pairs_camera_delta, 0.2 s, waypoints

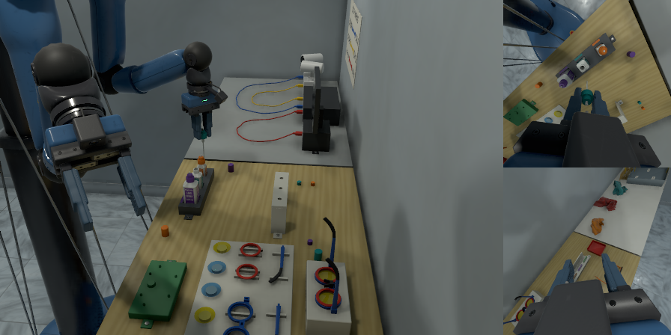R -172 54 558, 42 85 -32, -86 25 -45, 54. L -141 -99 1298, 0 87 49, 82 -28 50, 23. Base. Camera 766, 0 -87 -49

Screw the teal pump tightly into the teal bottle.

R: position x=+0 y=+0 z=+0 | L: position x=-21 y=-3 z=+4 rotation rx=+0.0 ry=-11.3 rz=-6.4 grip=-9 | base forward=+0 left=+0 turn_left=+0.0
